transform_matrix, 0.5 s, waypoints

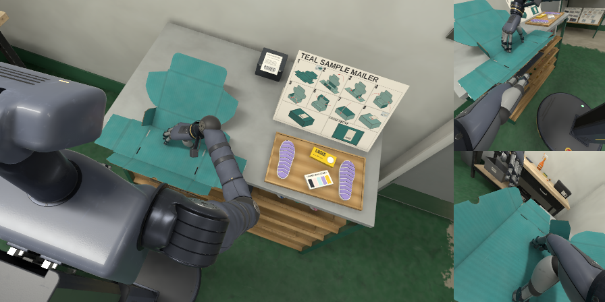R 448 -14 835, 1 3 -100, -2 100 3, 96, tips 15 -10 123, 21 106 124, 4 106 125, -13 107 122, -28 104 102. L 170 228 861, -38 -29 -88, -81 57 16, 29, tips 55 -104 74, 27 -143 97, 4 -153 102, -17 -142 101, -39 -121 88. Base. Camera -39 -268 1856, 46 7 -88, 32 -94 10
right matrix: -1.000 -0.021 0.013 0.448 -0.020 0.999 0.026 -0.014 -0.013 0.026 -1.000 0.835; gripper: 0.096; thumb: 0.015 -0.010 0.123; index: 0.021 0.106 0.124; middle: 0.004 0.106 0.125; ring: -0.013 0.107 0.122; little: -0.028 0.104 0.102
left matrix: -0.453 -0.807 -0.379 0.170 -0.771 0.568 -0.289 0.228 0.449 0.161 -0.879 0.861; gripper: 0.029; thumb: 0.055 -0.104 0.074; index: 0.027 -0.143 0.097; middle: 0.004 -0.153 0.102; ring: -0.017 -0.142 0.101; little: -0.039 -0.121 0.088
base: 0.000 0.000 0.000

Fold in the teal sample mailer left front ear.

right matrix: -1.000 -0.027 -0.002 0.444 -0.027 1.000 0.006 -0.017 0.002 0.006 -1.000 0.824; gripper: 0.088; thumb: 0.015 -0.008 0.123; middle: 0.006 0.100 0.127
left matrix: -0.454 -0.812 -0.367 0.193 -0.772 0.564 -0.294 0.234 0.445 0.150 -0.883 0.841; thumb: 0.056 -0.103 0.074; ring: -0.017 -0.145 0.097; little: -0.040 -0.123 0.086
